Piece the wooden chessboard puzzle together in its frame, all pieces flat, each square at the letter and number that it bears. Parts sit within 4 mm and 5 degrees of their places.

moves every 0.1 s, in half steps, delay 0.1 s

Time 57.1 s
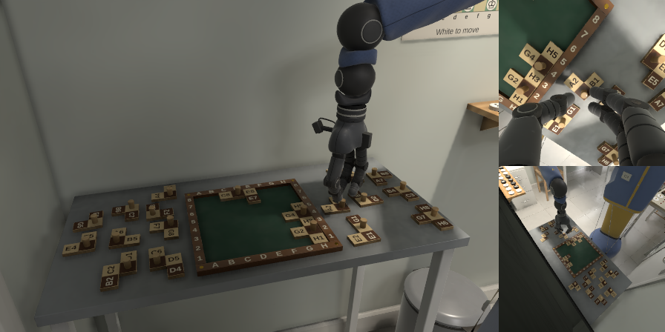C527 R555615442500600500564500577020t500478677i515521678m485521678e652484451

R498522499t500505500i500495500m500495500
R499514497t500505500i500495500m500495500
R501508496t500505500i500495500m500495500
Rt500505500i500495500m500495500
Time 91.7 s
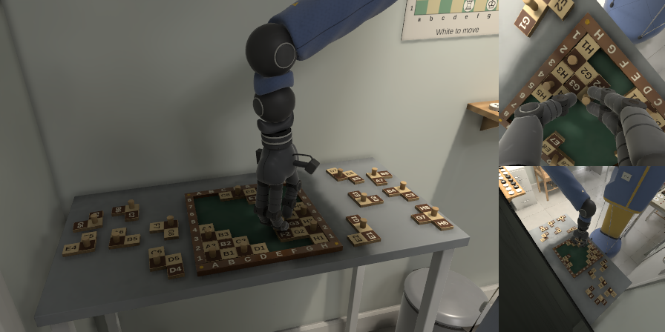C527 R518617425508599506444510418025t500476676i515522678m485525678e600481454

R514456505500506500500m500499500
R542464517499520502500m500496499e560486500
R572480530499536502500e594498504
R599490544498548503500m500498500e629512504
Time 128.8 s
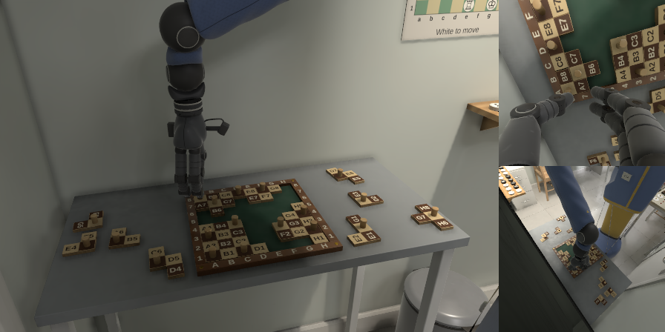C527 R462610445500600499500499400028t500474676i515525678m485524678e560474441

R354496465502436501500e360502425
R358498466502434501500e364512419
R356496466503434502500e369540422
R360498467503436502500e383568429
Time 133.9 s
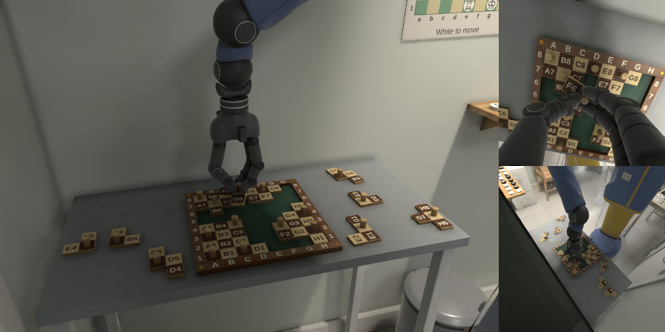C527 R497608445500600501590500544001t500488677i515510678m485511678e584458443

R613502512500454500500e628546537
R584516509500468500500e602566536
R551526506501480498500e558564528
R520528502e522556520
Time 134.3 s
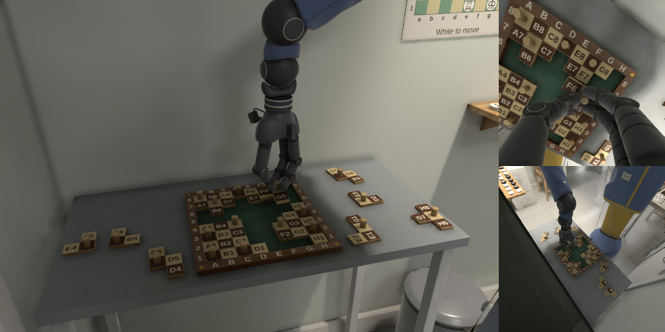C527 R518612448499600500573501569001t500488677i515510678m485511678e611466451

R503522499e509544516
R498510496e503528509
hold
hold
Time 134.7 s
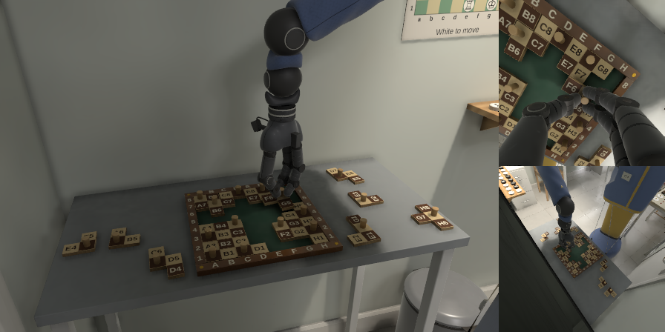C527 R519615448500600500572500569001t500488677i515510678m485511678e612472453

hold
R498498499
hold
R498498499
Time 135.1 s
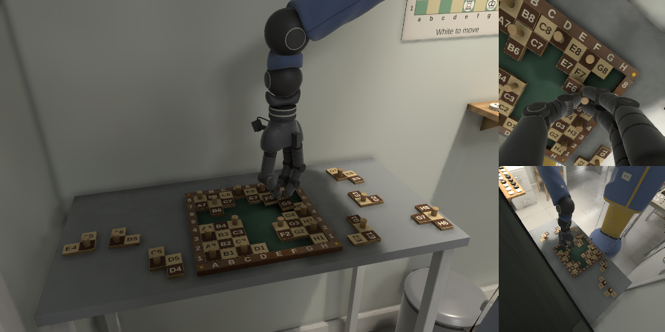C527 R519615448500600500572500569001t500488677i515510678m485511678e612472453

R497498498
hold
hold
hold
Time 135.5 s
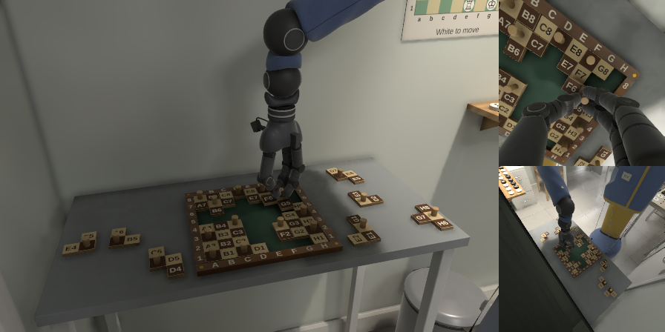C527 R519615448500600500572500569001t500488677i515510678m485511678e612472453

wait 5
R502496497
hold
hold
hold
R499496497494500501500e511518505
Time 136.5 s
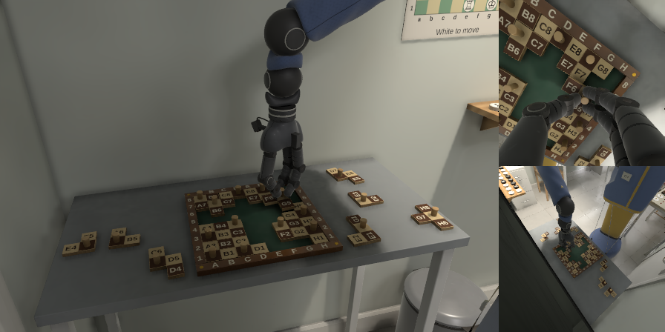C527 R519615448500600500572500569001t500488677i515510678m485511678e612472453

R499496497491502503500e529532510
R501496498487502505500e538540512
R502496497488502506500e535538509
R499498497493502503500
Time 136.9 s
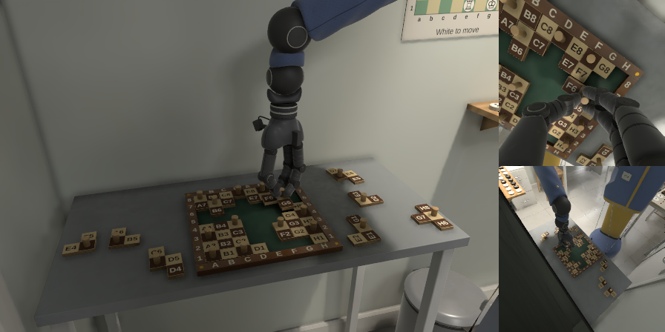C527 R519615448497600492573508568001t500488677i515510678m485511678e618478455

R498500496
R498502496
R499502497
R501506498
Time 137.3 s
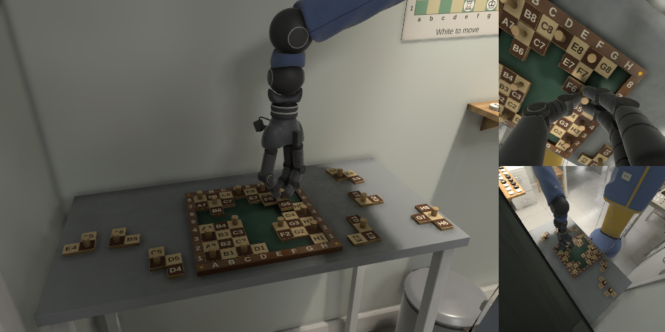C527 R519616448497600491573508568001t500488677i515510678m485511678e619479455

R501508498
R501508498500502500500
R501504498
R501502498
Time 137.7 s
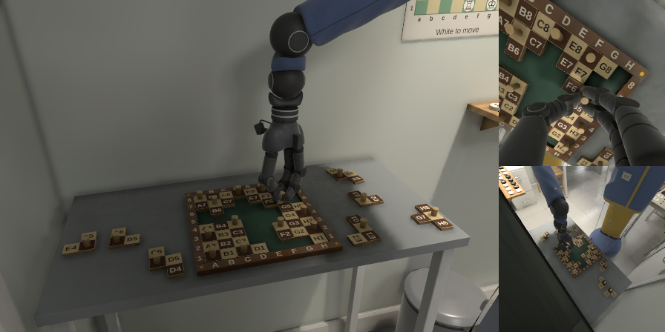C527 R519618448497600491574508567001t500488677i515510678m485511678e618480455

R501500498
R501500498500502500500
hold
hold
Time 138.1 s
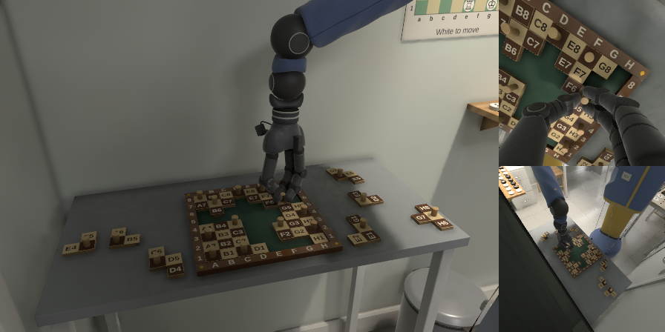C527 R520618448496600491574509566001t500488677i515510678m485511678e619481455

hold
Rt500502499i500499499m500498499
Rt500499499i500502499m500501499
Rt500495500i500505500m500504500
Rt500494500i500506501m500505500
Ri500506501m500505500
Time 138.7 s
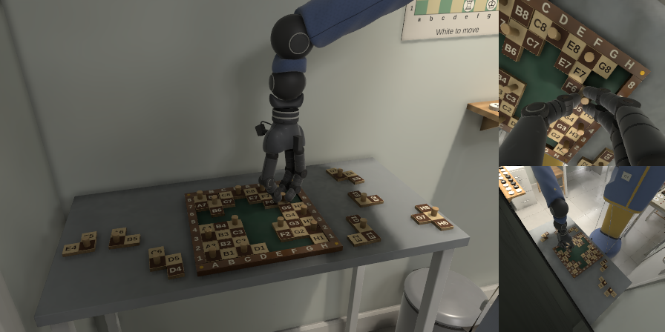C527 R519618448496600491574509566006t500485677i515513678m485513678e619481455

Rt500498500i500503500m500503500
Ri500501500m500501500
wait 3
R499486497t500492500i500507500m500508500
R501474498
